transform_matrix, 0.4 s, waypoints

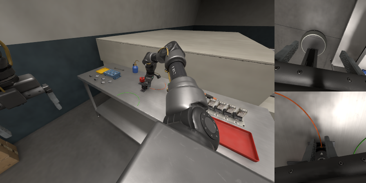R 437 -733 902, 0 0 -100, -21 98 0, 24. L 457 -31 1164, 0 0 -100, 0 -100 0, 110. Camera 101 -71 1396, 47 -65 -60, -81 -58 0
right matrix: -0.978 -0.208 -0.001 0.437 -0.208 0.978 -0.001 -0.733 0.001 -0.001 -1.000 0.902; gripper: 0.024
left matrix: 1.000 0.001 -0.001 0.457 0.001 -1.000 0.001 -0.031 -0.001 -0.001 -1.000 1.164; gripper: 0.110

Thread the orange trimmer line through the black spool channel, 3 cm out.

right matrix: -0.774 -0.633 0.000 0.378 -0.633 0.774 0.000 -0.760 0.000 0.001 -1.000 0.883
left matrix: 1.000 0.001 0.000 0.456 0.001 -1.000 0.001 -0.032 0.000 -0.001 -1.000 1.165
